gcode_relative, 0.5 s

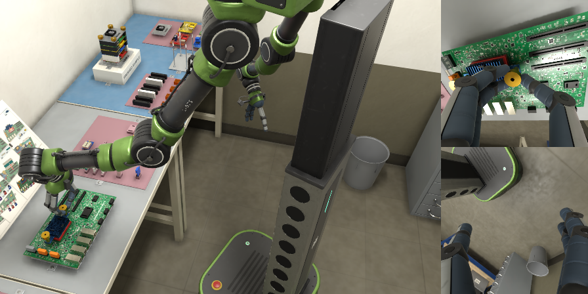R 293 -378 799, -26 18 -95, 83 -46 -31, 126, tips 0 -75 146, 12 74 147, -12 74 147. L 516 488 939, -1 16 -99, 1 -99 -16, 12, tips 0 15 144, 12 -15 146, -12 -13 146. Base. Camera -332 883 2000, 39 -60 -70, -83 -56 2

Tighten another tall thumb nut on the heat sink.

T2 G91 G1 X-2.1 Y1.8 Z-0.3 A0.5 B0.0 C-59.3 S0.0
